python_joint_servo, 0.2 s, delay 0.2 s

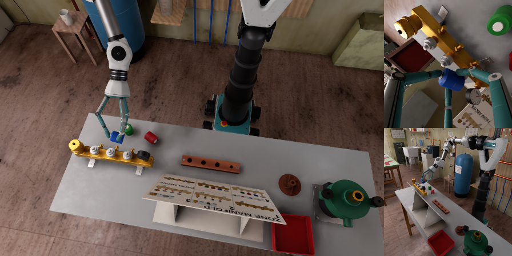R joints 59 95 -106 118 -19 -25 1, 513 -463 147, 77 0 -63, -17 96 -20, 36, tips 0 -21 198, 21 13 199, -23 15 199. Torso joints 469. Base. Camera 825 -108 947, -44 -9 -89, -18 98 -2
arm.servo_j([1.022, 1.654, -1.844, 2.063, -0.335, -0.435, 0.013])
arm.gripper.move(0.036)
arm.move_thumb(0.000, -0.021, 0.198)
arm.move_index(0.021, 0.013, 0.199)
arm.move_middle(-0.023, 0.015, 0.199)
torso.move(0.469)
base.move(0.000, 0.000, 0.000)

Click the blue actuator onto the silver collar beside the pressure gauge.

arm.servo_j([1.038, 1.642, -1.877, 1.992, -0.724, -0.421, 0.053])
arm.gripper.move(0.021)
arm.move_thumb(0.000, -0.002, 0.192)
arm.move_index(-0.017, -0.002, 0.184)
arm.move_middle(0.015, -0.002, 0.184)
